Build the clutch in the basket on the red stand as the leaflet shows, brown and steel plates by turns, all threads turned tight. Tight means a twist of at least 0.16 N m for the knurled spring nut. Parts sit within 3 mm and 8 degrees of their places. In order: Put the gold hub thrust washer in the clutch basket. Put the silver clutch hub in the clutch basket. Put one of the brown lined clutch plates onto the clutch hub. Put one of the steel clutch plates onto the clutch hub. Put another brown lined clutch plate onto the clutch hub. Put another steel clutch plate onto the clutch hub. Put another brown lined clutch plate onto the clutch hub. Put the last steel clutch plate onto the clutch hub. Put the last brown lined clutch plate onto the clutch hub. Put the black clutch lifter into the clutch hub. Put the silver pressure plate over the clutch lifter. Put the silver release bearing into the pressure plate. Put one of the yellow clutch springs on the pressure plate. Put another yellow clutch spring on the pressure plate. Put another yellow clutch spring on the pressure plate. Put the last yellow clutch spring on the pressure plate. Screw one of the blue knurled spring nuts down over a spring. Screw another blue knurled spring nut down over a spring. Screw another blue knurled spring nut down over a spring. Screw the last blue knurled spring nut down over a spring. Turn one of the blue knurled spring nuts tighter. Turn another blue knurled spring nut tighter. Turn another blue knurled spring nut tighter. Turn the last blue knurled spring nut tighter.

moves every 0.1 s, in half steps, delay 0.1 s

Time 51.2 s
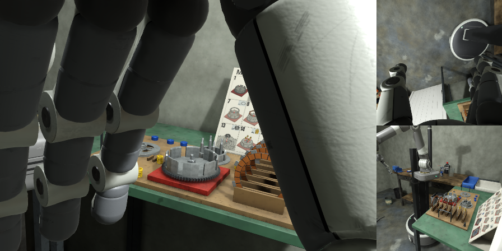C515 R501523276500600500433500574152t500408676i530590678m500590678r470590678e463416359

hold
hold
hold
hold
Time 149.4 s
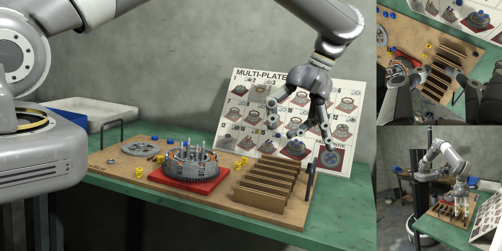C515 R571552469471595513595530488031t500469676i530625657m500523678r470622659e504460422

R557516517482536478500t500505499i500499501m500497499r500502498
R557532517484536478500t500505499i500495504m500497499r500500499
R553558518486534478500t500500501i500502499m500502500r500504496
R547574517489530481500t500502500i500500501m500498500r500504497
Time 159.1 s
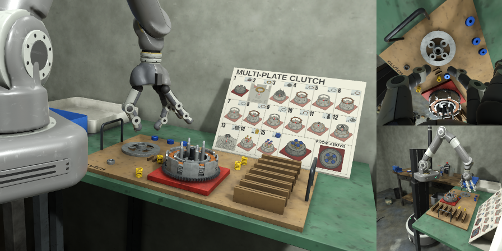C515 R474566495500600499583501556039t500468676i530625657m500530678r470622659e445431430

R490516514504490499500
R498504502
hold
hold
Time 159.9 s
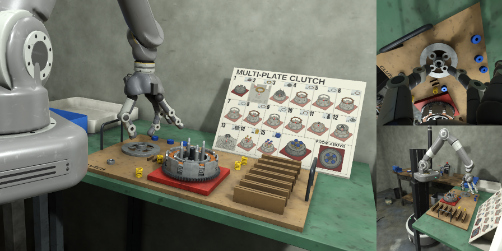C515 R472571498500600500579500562039t500468676i530625657m500530678r470622659e446433433

R500536500
R500530500
R500520500
hold
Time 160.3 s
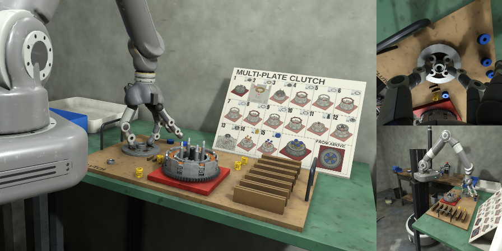C515 R472578498499600499579501561039t500468676i530625657m500530678r470622659e447436436

hold
hold
hold
Rt500504500m500495500r500503497
Rt500510500m500494500
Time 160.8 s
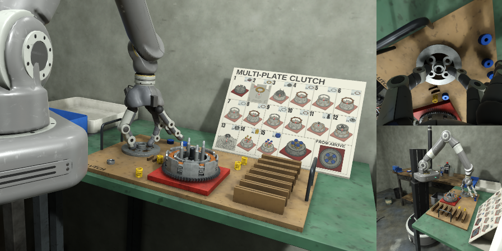C515 R472579498499600499579501561039t500468676i530625657m500530678r470622659e447436437

Rt500505500
Rt500505500m500494500r500503497
Rt500501500m500498500
Rt500505498i500498502m500492497r500502498
Rt500509497i500493506m500486495r500499501
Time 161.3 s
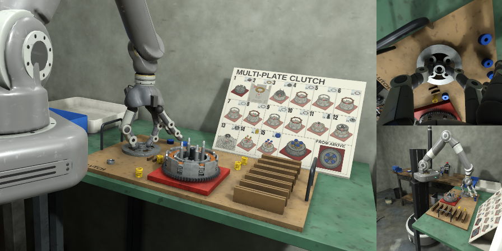C515 R472578498499600499579501561027t500474676i530625657m500524679r470621660e447436437

Rt500512496i500493506m500482493r500495504
R500498500i500492506r500492506
R502486498500502500500t500512496i500492506r500492506
R507470493500506500500i500492506r500492506
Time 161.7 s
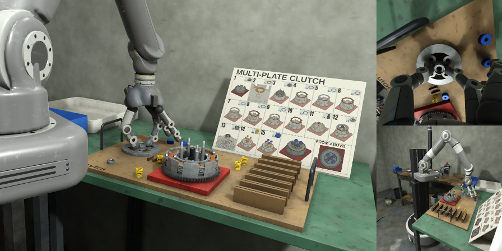C515 R472578498499600499579501561023t500476676i530615664m500522678r470613666e447436436

R521442476500516500500i500492505r500492505
R534414458500528500500i500492505r500495503
R551400437500542500500i500492505r500498501
R567400423500554500500i500492505r500496502
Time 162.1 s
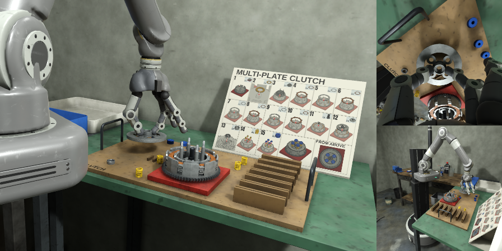C515 R478564491500600500588500547023t500476675i530607670m500522678r470606671e446429428

R573420413500560500500i500492505r500495503
R575444411498562500500
R575470411498562500500i500496502r500496502
R573490413498560500500
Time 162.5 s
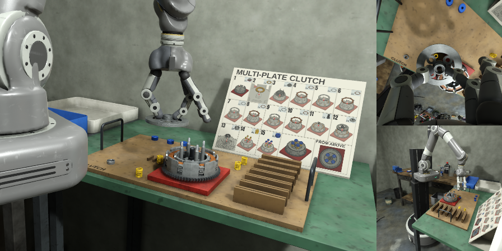C515 R493548473500600501600500504023t500476675i530599675m500522678r470602674e446420411

R570502416498556500500
R559506428498548498500i500499500r500498501
R542514449498534498500
R526522470498522498500
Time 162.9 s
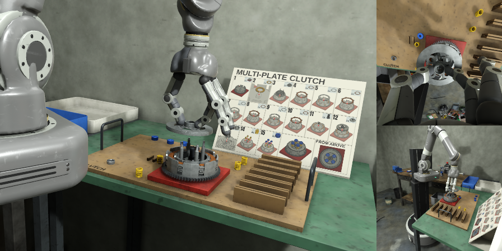C515 R508550455500600500593501463023t500476675i530596676m500522678r470599675e449419405

R512516486i500498501r500498501
R504504497500502500500
hold
R500498500
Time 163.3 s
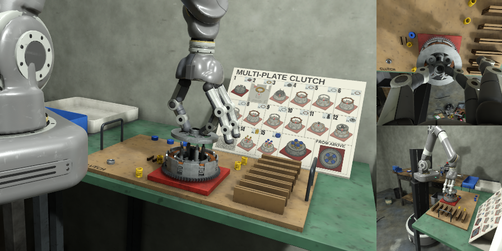C515 R510552453500600500591500458023t500476675i530595676m500522678r470598676e450419407

hold
hold
R496504499500504500500
R493512497500508500500
R496524499
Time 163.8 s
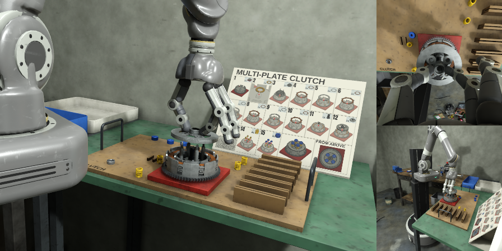C515 R509552453500600500590500457023t500476675i530594677m500522678r470597676e450419407

R500534498
R500534498
R500526500
R500522500
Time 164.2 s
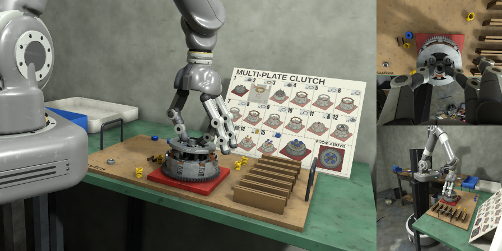C515 R509559453500600500589500455023t500476675i530594677m500522678r470597676e452421411

R500522500
R500520500
R500518498
hold
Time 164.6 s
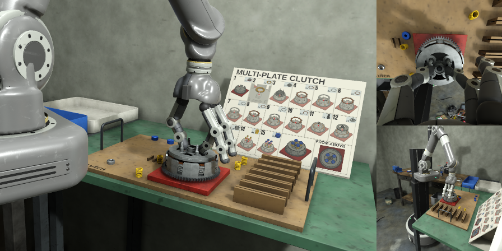C515 R509564453500600500589500455023t500476675i530594677m500522678r470597676e454423414

hold
R500500500
hold
Rt500509497m500488496
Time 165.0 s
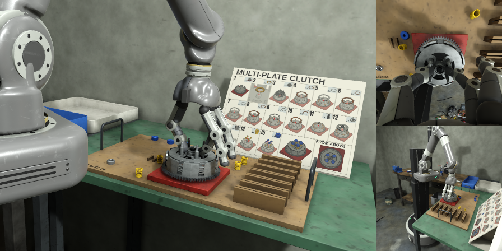C515 R509565453500600500589500455023t500476675i530594677m500522677r470597676e454423415

Rt500503499m500496499
R500498500t500499500m500501500
Rt500498500m500502500
R500496500t500496500m500503500
R500486500t500496500m500503500
R500472500t500496500m500503500
R498450500t500497500i500513493r500511494
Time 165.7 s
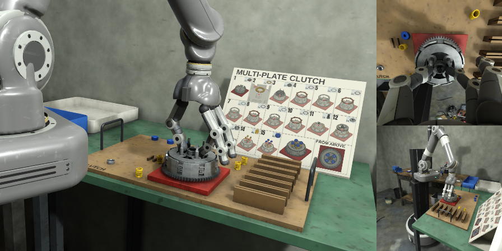C515 R509563453500600500589500455031t500472676i530594677m500526678r470597676e453422413

R492436501500496500500i500517491m500502500r500516490
R475440508500482500500i500521487r500516490
R454456513498468500500t500499500i500516489r500514490
R428478521498452500500i500513490r500513490
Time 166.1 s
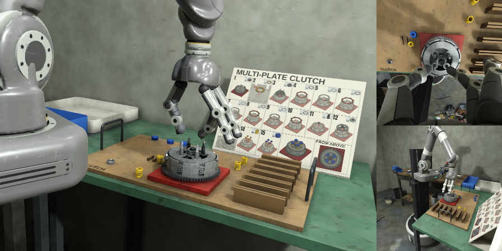C515 R507551453500600501592500461036t500470676i530610668m500528678r470611668e449418405

R409494527500438500500i500509493r500510492
R399506528500432500500i500506495
R396516531498428502500
R394538531498428502500r500501499
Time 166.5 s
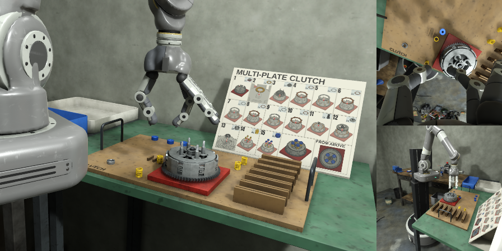C515 R485549460501600500599499510036t500469676i530624657m500529678r470624658e443416398

R396560531500430502500r500501499
R405572525500436502500
R419572523500444502500
R442556515502460500500
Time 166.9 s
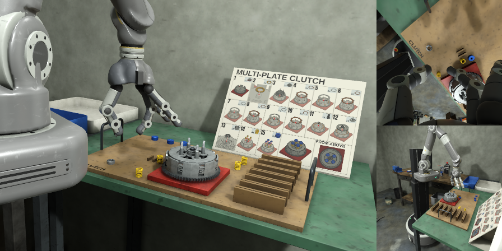C515 R463563466500600499581500559036t500469676i530624658m500529678r470624657e440419408

R465536510502478502500e489512532
R485516504502490502500e493506517
Re501502504
R502500500
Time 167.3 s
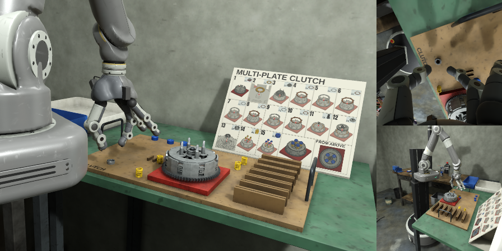C515 R456569468500600500570500571037t500469676i530624658m500529678r470625657e439420413

hold
hold
hold
hold
R500510500t500508500m500492500
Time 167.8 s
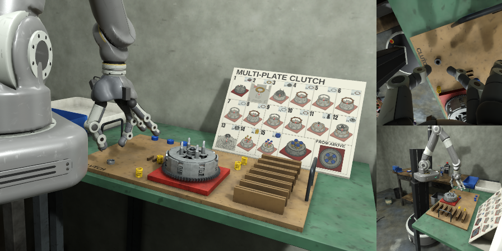C515 R456569468500600500570500571037t500469676i530624658m500529678r470625657e439420413

R500522500t500501500m500498500
R500532500498502500500t500505499i500499501m500492498r500497503
R500536500t500505500i500501499m500495500r500500499
R500528500t500505500
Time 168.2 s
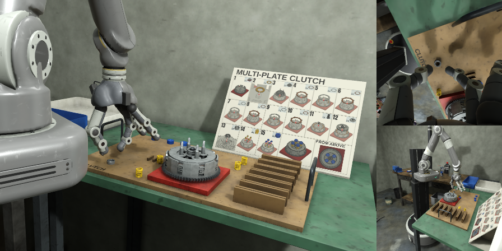C515 R456574468500600500571500570029t500472676i530624658m500524678r470624657e440422417

R500518500m500497501r500501499
R500508498t500504500m500496500
Rt500501500m500498499
R500500500t500506498i500499500m500491497r500501499
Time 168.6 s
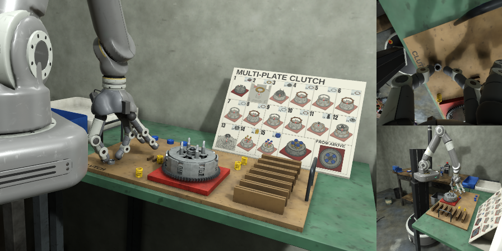C515 R456578468500600499571501570019t500477676i530623659m500519678r470622660e440424421

Rt500501500i500502498m500499500r500502498
Rt500504499i500500499m500494499r500499500
Rt500502501i500505496m500499502r500503497
Rt500503501m500498501
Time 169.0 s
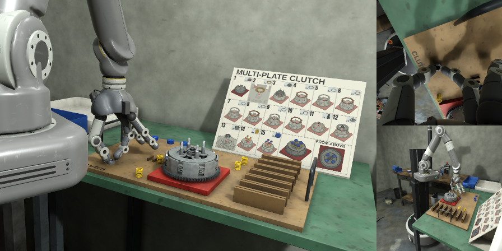C515 R456578468500600499571500570011t500480675i530620661m500515677r470621660e440424421

Rt500503501m500498501
Rt500504500m500496500
Rt500505500m500495500
Rt500505500m500495500
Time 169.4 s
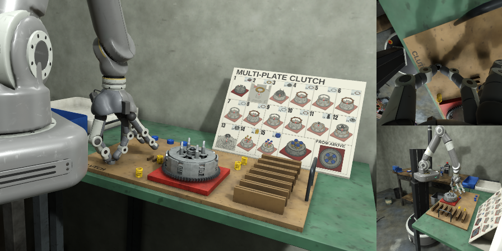C515 R456578468500600499571500570005t500484676i530623659m500512678r470621660e440424421

Rt500504500
Rt500504500
Rt500502499m500496498
Rt500505498i500499501m500490496r500501499
Rt500508496i500494505m500485493r500496503
Rt500509496i500491507r500493506
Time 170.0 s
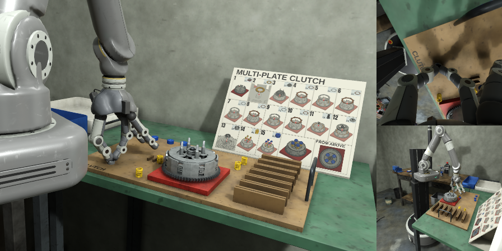C515 R456578468500600499571500570000t500487676i530623659m500509678r470621661e440424420

Ri500491507m500485493r500493506
Ri500492506r500495504
R500500500i500492505r500495503
R500498500i500492505r500497502
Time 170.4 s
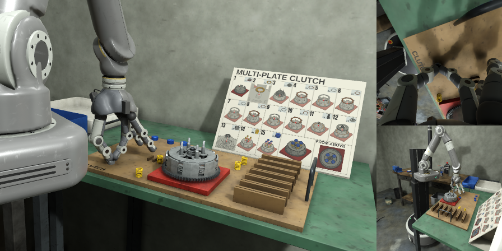C515 R456578468500600499571500570000t500487676i530613666m500509678r470612668e440424420

R502488500i500493504r500498501
R508472497500498500500i500492504r500496503
R525448492500494500500
R545426489500492500500i500494503r500497502
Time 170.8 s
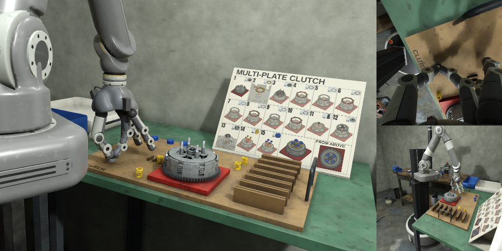C515 R457575468500600499571500571000t500487676i530604672m500509678r470608670e440423418

R570410483500488500500i500494503r500501499
R590404478500482500500
R599416474500480500500
R603436474498480500500
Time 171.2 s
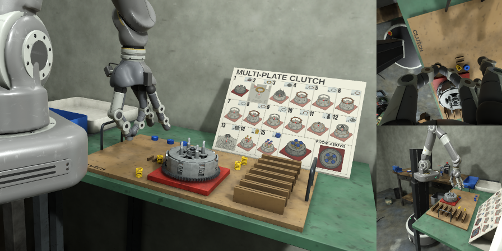C515 R471557464500600500563500577000t500487676i530597675m500509678r470603673e443416401

R607462473498480500500
R605482475498480500500
R599496474498482498500
R588504478500484498500
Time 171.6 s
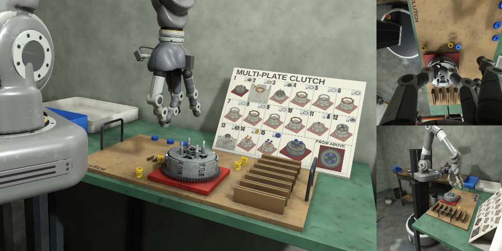C515 R494547458499600500551500586000t500487676i530596676m500509678r470603674e447416398

R566518483500488498500
R543532487500492498500
R521534495
R506528497
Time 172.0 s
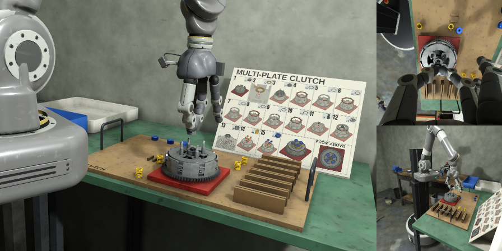C515 R509551454500600500542500591000t500487676i530596676m500509678r470603674e454418403

R500514500
hold
R500500500
R500500500500498500500
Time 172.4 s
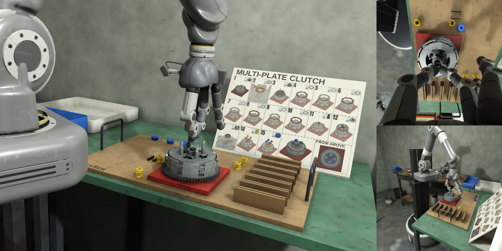C515 R510554454500600500542500591000t500487676i530596676m500509678r470603674e455419405

hold
hold
hold
R500504498
R500510498
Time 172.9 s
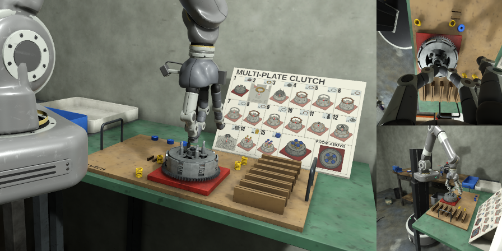C515 R510554454500600500541500591000t500487676i530596676m500509678r470603674e455419405

R500516498
R500520500
R500520500
R500516500
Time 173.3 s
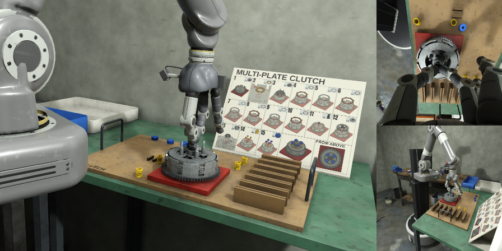C515 R510558454500600500541500591000t500487676i530596676m500509678r470603674e456420407

R500514498
R500518498
R500522500
R500522498
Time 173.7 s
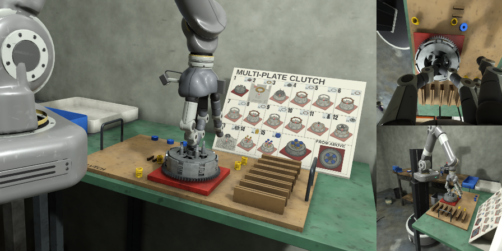C515 R510560454500600500541500591000t500487676i530596676m500509678r470603674e458421408

R500518498
hold
R500514498
R500508498
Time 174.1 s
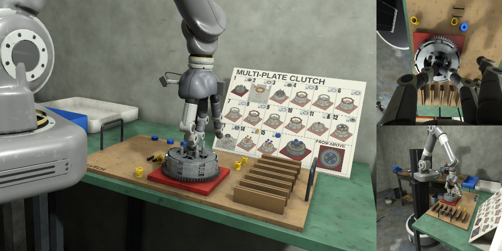C515 R510561454500600500541500591000t500487676i530596676m500509678r470603674e458421409

R500504498
R500500498
R500498498
hold
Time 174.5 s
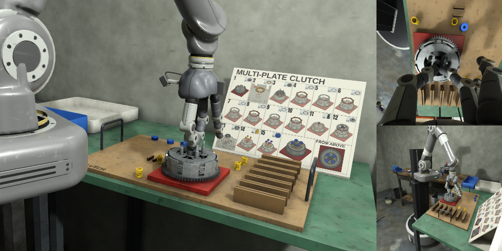C515 R510561454500600500541500591000t500487676i530596676m500509678r470603674e458421408

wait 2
Rt500509496r500506496
R500498500t500504497i500507496m500492495r500510494
Rt500494499i500517491m500505498r500517488
R500496500t500488500i500522486m500514500r500513490
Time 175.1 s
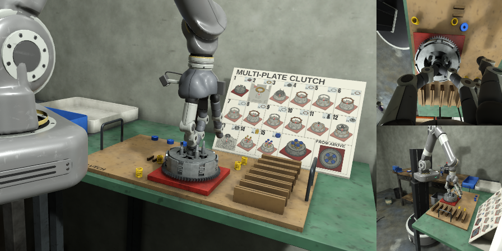C515 R510560454500600500541500591000t500487676i530597676m500509678r470605672e458421408

R498488500t500487501i500520486m500517501r500514488
R494476499500498500500i500513490m500513502r500508493
R479456495500488500500i500509493r500507494
R461444494500476500500t500498500m500501500
